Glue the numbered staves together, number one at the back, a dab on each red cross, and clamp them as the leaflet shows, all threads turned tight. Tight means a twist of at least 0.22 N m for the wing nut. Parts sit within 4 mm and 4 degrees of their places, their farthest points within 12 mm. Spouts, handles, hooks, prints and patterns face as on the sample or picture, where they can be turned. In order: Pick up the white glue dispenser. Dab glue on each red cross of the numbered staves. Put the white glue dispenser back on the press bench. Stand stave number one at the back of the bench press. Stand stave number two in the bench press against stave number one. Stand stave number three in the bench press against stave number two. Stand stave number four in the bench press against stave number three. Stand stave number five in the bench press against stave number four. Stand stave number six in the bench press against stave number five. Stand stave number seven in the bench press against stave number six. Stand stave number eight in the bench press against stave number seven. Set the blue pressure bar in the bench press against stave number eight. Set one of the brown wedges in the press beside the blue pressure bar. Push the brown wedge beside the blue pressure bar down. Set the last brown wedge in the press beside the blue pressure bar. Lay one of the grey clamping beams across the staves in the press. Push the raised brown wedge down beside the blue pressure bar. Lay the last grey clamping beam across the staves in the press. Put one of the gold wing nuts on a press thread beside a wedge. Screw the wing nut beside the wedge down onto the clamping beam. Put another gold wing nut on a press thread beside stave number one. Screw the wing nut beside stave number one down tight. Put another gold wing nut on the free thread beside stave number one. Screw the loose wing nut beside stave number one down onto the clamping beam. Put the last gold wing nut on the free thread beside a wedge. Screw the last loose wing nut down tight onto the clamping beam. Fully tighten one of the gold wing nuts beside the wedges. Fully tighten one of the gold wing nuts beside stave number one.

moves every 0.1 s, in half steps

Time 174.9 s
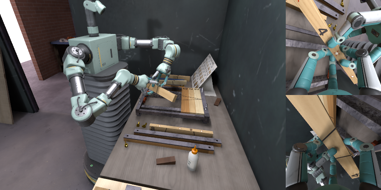C529 R515607477572549550430544557057t500463647i534519647m471516647e429604399 L519609480456584469431446451013t500526647i506494645m495494646e537559568

Rt500513496i485492496m514493494
Rt500519494i478488492m521489490
Rt500517494i477487491m521490491
Rt500515495i475484490m519495493 Lt500479491
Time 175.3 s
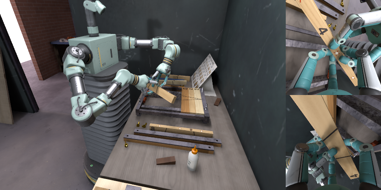C529 R515607477572549550431544557043t500472645i532520646m478506643e429604399 L518609480456584469431446451012t500526647i506494645m495494646e537560568

Ri475482489m516501495
Ri477482491m515504497
Rm515505496
hold
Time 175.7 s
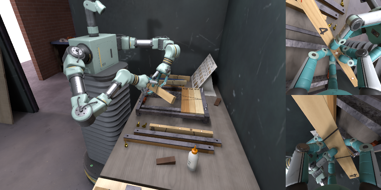C529 R515607477572549550430544557042t500473645i532520647m480505643e430604399 L518609480456584470431446451012t500526647i506494645m495494646e537560568

Ri477481490m516505495
Lt500489496i491507494m510508493
Rm516506495 Lt500499500i499500500m501500500
Lt500501500i501499500m499499500
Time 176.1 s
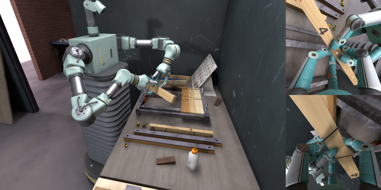C529 R515607477572549550430544557041t500474645i534520647m480506643e430604399 L519609480456584470431446451014t500527648i507493645m495493646e537560568

Ri476481490m516507496 Lt500502500i502499500m498499500
Ri473485490m513496494 Lt500503499i503499499m497499499
Lt500507499i511495500m489495499
Lt500509499i516493501m479491499
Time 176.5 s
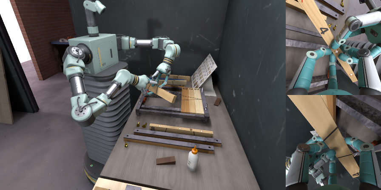C529 R515608477572549550430544557039t500477644i535520647m482505642e429604399 L519609480456584469431446451023t500531647i511491645m491491646e537559568

Lt500504499m483493500
Ri474483490m513501495 Lt500498500i509496501m490496501
Lt500494500m497499501
Rm513502495 Lt500495500i502499500
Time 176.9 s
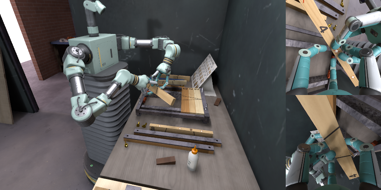C529 R515608477572549550430544557038t500478643i535521647m483503642e429604399 L519609480456584469431446451045t500533647i524485646m474484646e537559568

Ri474483490 Lt500497500m500501500
Ri474482490m513503496 L499492504i501500500
L507478510
L517462515
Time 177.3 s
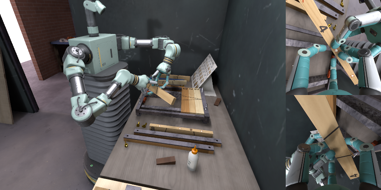C529 R515608477572549550430544557038t500478643i535520647m483503642e429604399 L519608480456584469431446451044t500531647i525485646m474485647e537559569

L521450518
L518456516
L510472510
Rm513504495
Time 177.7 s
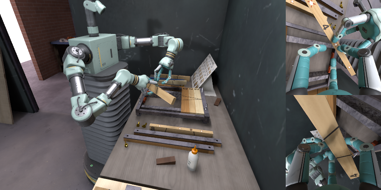C529 R515608477572549550430544557038t500478643i536520647m483503642e429604399 L523600483456584469431446451044t500530647i526485646m474485647e537554571

hold
hold
B501503505
Rm513505496 B503509519
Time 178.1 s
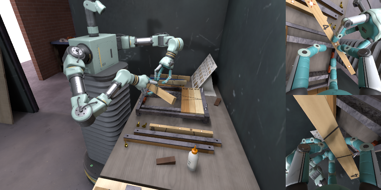C529 R515608477571549550430544557038t500478643i536520647m483504642e430604399 L523600483456584469431446451044t500530647i526485646m474485647e537554572

B507517537
B509524551
B510527556
B509525552
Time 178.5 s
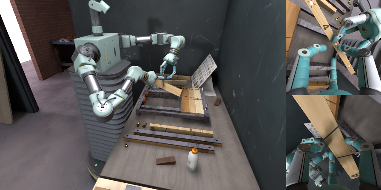C529 R528608499564549559423544547038t500478643i536520647m483504642e454604410 L535600506460584463439446442044t500530647i526485646m474485647e536554595

B507518538
B503509519
hold
Ri472483489m514505496
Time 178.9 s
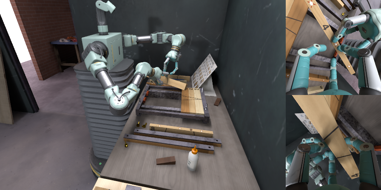C529 R533608512559549564420544541038t500478643i536520647m483504642e465604416 L540600520463584460443446438044t500530647i526485646m474485647e535554607

hold
hold
hold
hold
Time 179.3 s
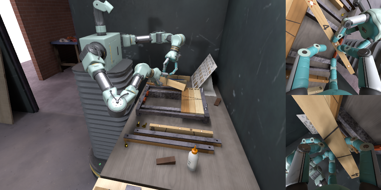C529 R533608510560549564420544541038t500478643i536520647m484504642e465604416 L539600518463584461443446438044t500530647i526485646m474485647e535554607

hold
Rm514506495
hold
hold
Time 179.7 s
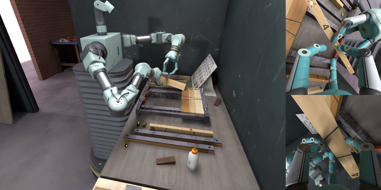C529 R533608511560549564420544541038t500478643i537520647m484505642e465604416 L539600518463584461443446438044t500530647i526485646m474485647e535554607

hold
L508498553508494499500
L516500603515486496500
L523500638520480493500
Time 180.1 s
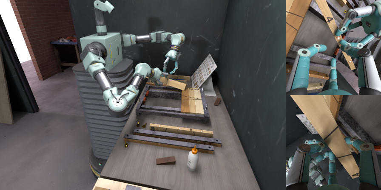C529 R533608510560549564420544541038t500478643i537520647m484505642e465604416 L541600526466586463445450433044t500530647i526485646m474485647e533552613

R499496504498500503500 L521506641520480493500
R520498500489504519500t500505498i471484489m514506496 L520512639522482494500
R544498495479506539500 L521520637522482494500
R559502494472510552500 L524528634523480492500
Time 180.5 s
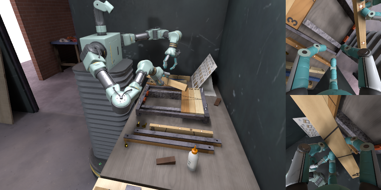C529 R536608510555559559416537540038t500478643i537520647m484505642e473599418 L545603553474592471452462421044t500530647i526485646m474485647e525549631

R562510493470514555500 L523536631521480491500
R555520496470518555500 L521544627519480491500
R551528495471522553500 L518552625519480491500
R544536495473526550500 L517562619520478490500
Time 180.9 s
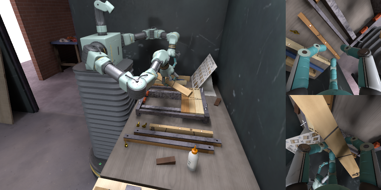C529 R547613509533585540411514544038t500478643i537520647m484505643e491584428 L550612578482596480462475411044t500530647i526485646m474485647e516550645

R541544495476532547500 L516572613520478490500
R535550496477538542500 L516584603518478489500
R531554495478544541500 L516592596517480487500
R526556494480548535500 L514600587517480487500
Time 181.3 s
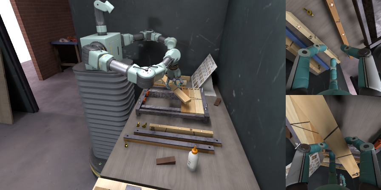C529 R554623508513597521423497563038t500478643i537520647m484505643e502577442 L554628599491599490474488404044t500530647i526485646m474485647e509556653

R524556495480552530500 L511602580517480487500
R520558497481554526500 L507594565514482488500
R516556499484554523500 L506576546511486488500
R511550498485548517500 L500544524508492493500
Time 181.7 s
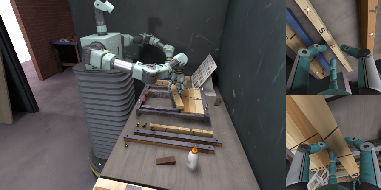C529 R558635507499600506450494586038t500478643i537520647m484505643e507578455 L556646613499600498485498401044t500530647i526485646m474485647e506563656

R507538498489540512500 L499516509
R502520497492524507500t500504499i470485489 L498500499501498498500
hold
hold
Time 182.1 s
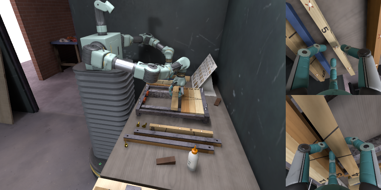C529 R560641507493600501467496594038t500478644i536520647m484505643e508580461 L557649614500600500487500401044t500530647i526485646m474485647e506564656

hold
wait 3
R497494498m514506495 L495494496
L496494495
hold
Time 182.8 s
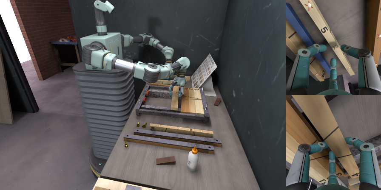C529 R560640507494600501467497594038t500478644i536521647m484505643e508580461 L556648613500600500487500401044t500530647i526485646m474485647e506564656

Rm515507495
hold
hold
R497504498 L496516499
R495510496501502498500 L494534498
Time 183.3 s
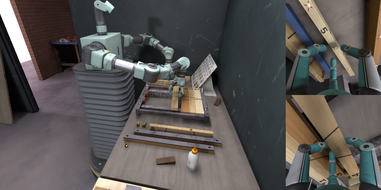C529 R560641506494600501467497594038t500478644i536521647m484505643e508580461 L556650613500600500487500401044t500530647i526485646m474485647e506564656

R495520496 L494544498
R495522496 L497540498
R497520498 L497524498
R497512498 L497508500500500500500
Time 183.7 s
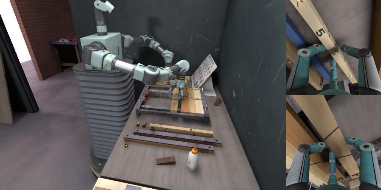C529 R560646506494600502468496595038t500478644i536521647m484505643e507583461 L556657613500600500487500401044t500530647i526485646m474485647e507568654

R496504499
hold
hold
hold
Rt500502499i477488493m509501497 Lt500495500i497502500m503502500
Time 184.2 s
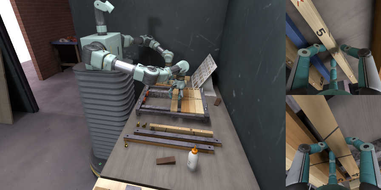C529 R559646506494600502468496595038t500478644i536521647m484505643e507583461 L556657613500600500487500401044t500530647i526485646m474485647e507568654

Rt500501500i492496499m504502499 Li496502500m504502500
Rt500499500i501500500m499501500 Lt500495500i496502500m504502500
Rt500498500i502501500m498502500 Lt500495500i496502500m504503500
Rt500497500i502501500m497503500 Lt500495500i496503500m504503500
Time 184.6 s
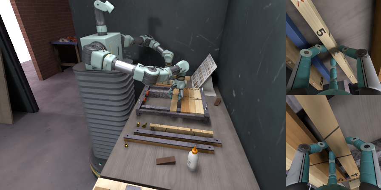C529 R559646506494600502468496595042t500477644i538522648m482505643e507583461 L556657613500600500487500401034t500524647i522487646m478487647e507568654

Rt500496500i503501500m497503500 Lt500495500m504503500
Rt500484502i510506499m482513503 Lt500500499i501500500m505503500
Rt500483502i508505499m483513503 L497498498m505504500
Rt500486502i503502499m486511503 Lt500500499m506504499
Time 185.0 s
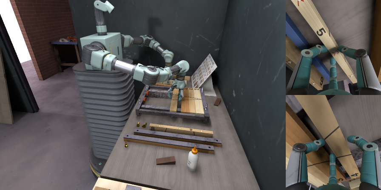C529 R559646506494600502468496595067t500463646i546526647m469515645e507583461 L556657613500600500487500401031t500524647i521487647m482488648e507568654

Ri497499499m493506501 Lm506505499
Rt500497500i495497500m494504501 Lt500499500i499501500m502503499
Ri494497500m495504501 Lt500492497i491506496m509507495
Rt500497500i495497500m495503500 Lt500485494i483510492m516511490
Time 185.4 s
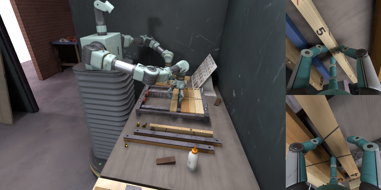C529 R559646506494600502468496595073t500458646i542524647m463522647e507583461 L556657613500600500487500401027t500524647i520489646m485490647e507568654

R500498497m496502500 Lt500481492i480512489m520514487
R500498497500500497500m496501500 L498494499t500481491i487510492m514513489
R497494498497500488500i499499500 L498484499t500479490i494510496m508514493
R492490497495502476500t500497500m497500500e492496470 L498470499t500481492i491510494m512513491e503482502
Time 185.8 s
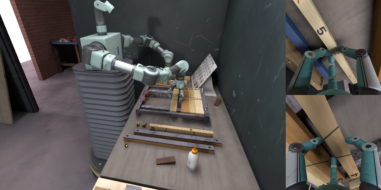C529 R559646506497600501468498595073t500457646i539522646m461524647e507584460 L556657613500600500487500401015t500523646i508491642m495491643e507568654

R490486497492502470500t500497500m497499500e493490462 L498454499
R487484498492502467500m499498500e493484462 L497440498
R486486502492502467500t500505500i493496499m506496499e496484472 L497424498
R486486502493502465500t500513498i485491497m516491497e496480472 L497416498
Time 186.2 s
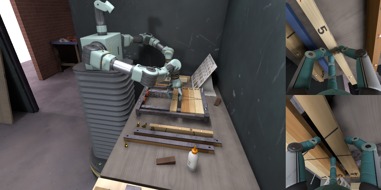C529 R558644506517598496470509595073t500455646i537521646m460522646e505581452 L556647613500600500487500401015t500523647i508491642m496491643e506562656

R486488502492502467500t500501500i501501500m502500500e498478479 L497438500
R491486499494502468500i505503501e502474487 L497470500
R514490495497500480500e507472500
R534494490499500492500e509476509
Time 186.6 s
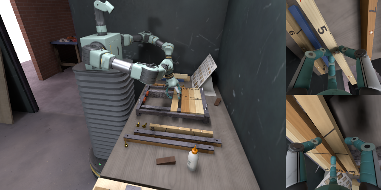C529 R558642506536593492473519595070t500457646i537521647m463521646e505576449 L556640614500600500487500401015t500523647i508491642m496491643e504559657

R538498488e508486513
R529498491i499500500
R516498495 Lm510514491
R511496495i498499500
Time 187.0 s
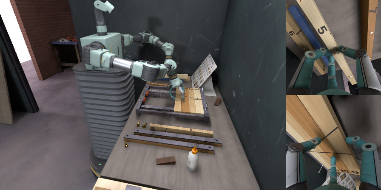C529 R565642505536593492474519595073t500456646i540523647m463522646e506574451 L556640613500600500487500401014t500523647i508491642m496491643e505559657

R505496496
R500496497
R487494501i495497499
R475490504
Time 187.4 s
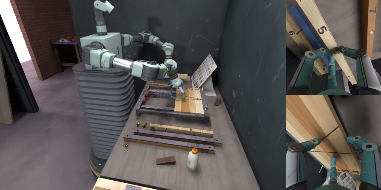C529 R565642505537593492473519595073t500456646i540523647m463522646e506574451 L556640613500600500487500401014t500523647i508491642m496491643e505559657

R476492502i495497499
R484494501i499500500
Ri501501500
hold
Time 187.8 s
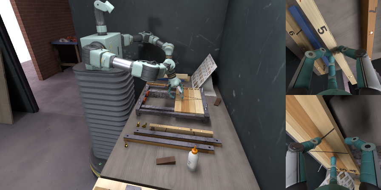C529 R562641505537593492474519595071t500456646i537521646m463522646e506573450 L556640613500600500487500401014t500523647i508491642m496491643e504559657

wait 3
R497498498
Lm509515491
hold
hold
R482452497509474491500t500502500i498499500m502499500 L490460466496512502500
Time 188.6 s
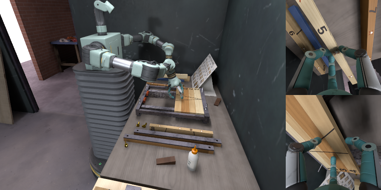C529 R562641505537593492473519594071t500456646i538522646m463522646e506573450 L556640613500600500487500401014t500523647i508491642m496491643e504559657

R469406495517446480500t500508499i491494499m510494498 L483426431494524505500
R453374490521430471500t500502500i497498500m503498500 L477406399490530507500
R441376489519428467500t500509499i489493498m511493498 L473414391490530507500
R429384493517430463500t500498501i503502501m497502501 L472426388489530509500
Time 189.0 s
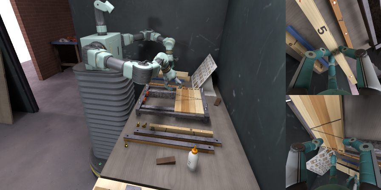C529 R554619505550583523438517577054t500463646i530517645m471517645e497567430 L552624595495600494468493405014t500523647i508491642m495491643e509554653

R419396495517432460500e415488399 L474436387489528509500
R401416497515436456500e403504402 L473446384485526511500
R389436496513440452500e392518407 L474452380483524510500
R392464495513450455500e395530423 L471460377480522510500
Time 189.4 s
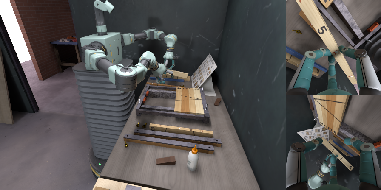C529 R535603505557564552419533548065t500459647i535520647m466520646e479567411 L548615573487598486454481413014t500523647i508491642m496491643e518551643

R411482497510460463500 L470466374479522512500
R444494499506476478500 L470472374478520514500
R474496501 L473478374478518514500
L473484374475514514500
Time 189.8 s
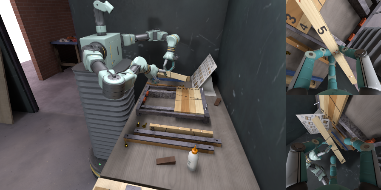C529 R526602505557554562418542538065t500459647i535520647m465520646e467571403 L542610548476594475445466424014t500523647i508491642m496491643e527552629

L473488374474512516500
L472490376473512517500
L471492377473512517500
L475496392475508514500i491510493m508516491
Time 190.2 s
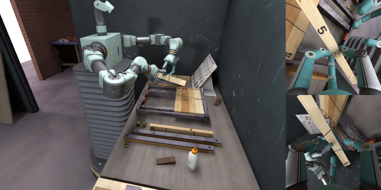C529 R526602505557554562418542538065t500459647i535520647m465520646e467571403 L538609524464585462444447436014t500523647i508491642m496491643e533559614

L478498415479506512500
L488498452
L493496482493502502500
hold
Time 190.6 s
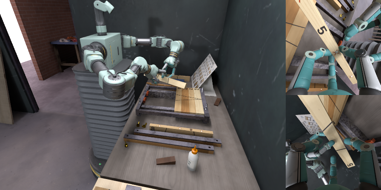C529 R526602505557554562418542538065t500459647i535520647m465520646e467571403 L536609515459580457445441441014t500524647i508491642m495491643e535563606

hold
hold
hold
hold
R500500503 L498498503
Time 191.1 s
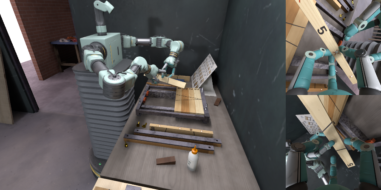C529 R526602505557554562418542538065t500459647i535520647m465520646e467571403 L536609515460580456445440441014t500524647i508491642m495491643e535563607

L499498504
hold
hold
hold
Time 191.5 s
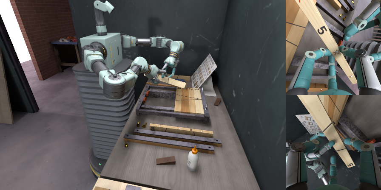C529 R526602505557554562418542538065t500459647i535520647m465520646e467571403 L536609515460580456445440441014t500524647i508491642m495491643e535563607

R509508514502504497500
R522520528502506494500
R530528537
R531526535
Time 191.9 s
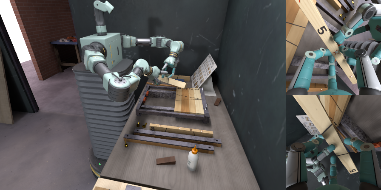C529 R531606509559552561420544541065t500459647i535520647m465520646e471577407 L536609515460580456445441441014t500524647i508491642m495491643e535563607

R521516523500502500500
hold
hold
hold
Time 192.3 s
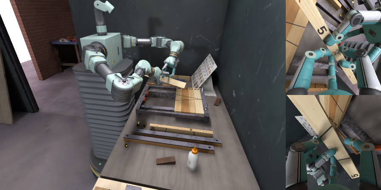C529 R533608511560552561420543541065t500459647i535520647m465520646e474579410 L536609515460580456445440441014t500524647i508491642m495491643e535563607

hold
Li492510493m507517491
Rt500505500i496498500m503498500
Rm504498500
Rt500505500i496498500m504498500
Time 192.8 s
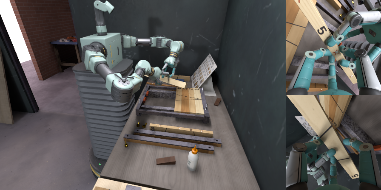C529 R533608511560552561420543541058t500464647i532519647m468519646e474579410 L536609515460580456445440441014t500524647i508491642m495491643e535563607

Rt500505500i496497500m504498500
Rt500505500i496497500m504498500
Rt500506500i496498500m504498500
Rt500500499i500501500m504497500
Rm504498500
